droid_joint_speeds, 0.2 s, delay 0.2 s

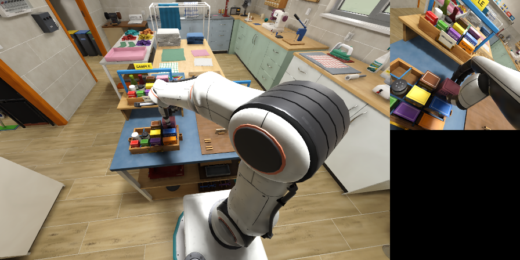R joints -30 3 114 -42 40 42, 574 241 147, -1 0 -100, 100 -1 -1, 38, tips 22 37 176, 33 96 178, 9 96 178, -14 60 79, -31 60 72. Torso joints 484. Base. Camera 18 149 686, 64 -7 -76, -11 -99 0

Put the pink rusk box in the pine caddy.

[0.01, 0.04, 0.03, -0.02, -0.07, 0.06, 0.83, 0.000, 0.000, 0.000, 0.000, 0.000, 0.000, 0.000, 0.000, 0.000, 0.000, 0.000, 0.000, 0.000, 0.000, 0.000, 0.000, 0.000, 0.000, 0.00]
